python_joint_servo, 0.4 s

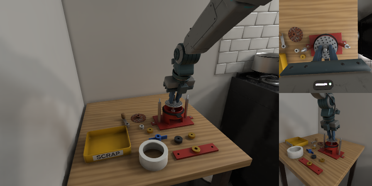R joints 29 27 22 102 -12 33 -2, 622 -105 114, 34 -1 -94, -1 -100 0, 20. Torso joints 454. Camera 93 159 407, 90 -18 -41, -22 -98 -4
arm.servo_j([0.499, 0.472, 0.376, 1.788, -0.203, 0.578, -0.034])
arm.gripper.move(0.020)
torso.move(0.454)

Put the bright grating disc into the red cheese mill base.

arm.servo_j([0.484, 0.524, 0.353, 1.826, -0.226, 0.483, -0.026])
arm.gripper.move(0.011)
